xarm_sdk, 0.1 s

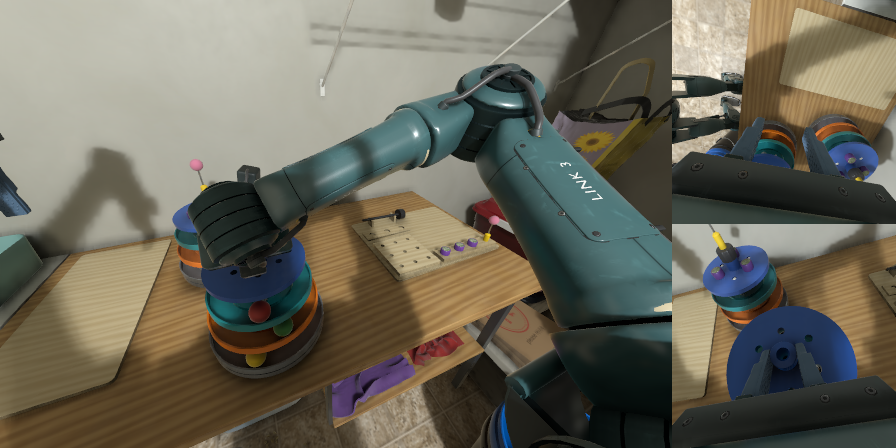R 454 -11 206, 71 0 -71, 0 -100 0, 33. L 461 252 331, 0 -1 -100, 100 0 0, 54. Base. Camera 112 -33 463, 78 -31 -54, -37 -93 0
right.set_servo_cartesian([454.4, -11.3, 205.9, -179.8, -45.0, 0.0])
right.set_gripper_position(253)
left.set_servo_cartesian([461.2, 252.4, 330.9, 179.9, 0.4, 89.8])
left.set_gripper_position(417)
base.move(0.0, 0.0, 0.0)

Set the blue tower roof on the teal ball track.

right.set_servo_cartesian([456.4, -11.7, 198.1, -179.8, -45.1, 0.0])
right.set_gripper_position(197)
left.set_servo_cartesian([461.5, 252.7, 330.7, 179.9, 0.4, 89.8])
